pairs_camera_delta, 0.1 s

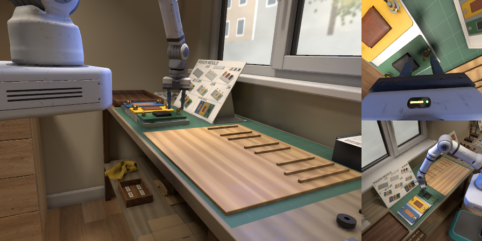R -21 -59 1052, -5 97 25, 100 7 -6, 44. Base. Camera 270, 5 -97 -24

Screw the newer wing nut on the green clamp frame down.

position x=-2 y=+0 z=-1 rotation rx=+0.0 ry=+0.1 rz=+0.0 | base forward=+0 left=+0 turn_left=+0.0
